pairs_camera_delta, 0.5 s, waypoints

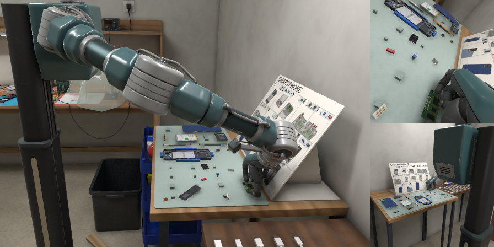R 182 186 846, -7 94 33, -8 -34 94, 31, tips 15 15 107, 16 79 108, 6 43 74, -10 40 66, -21 39 60. Base. Camera 1306, 2 -94 -33

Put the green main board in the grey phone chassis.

position x=+0 y=+4 z=+1 rotation rx=+0.0 ry=-0.1 rz=+0.4 thumb thumb_x=+0 thumb_y=+1 thumb_z=+0 index index_x=+0 index_y=+0 index_z=+0 middle middle_x=+0 middle_y=+0 middle_z=+0 ring ring_x=+0 ring_y=+0 ring_z=+0 little little_x=+1 little_y=+0 little_z=-1 | base forward=+0 left=+0 turn_left=+0.0
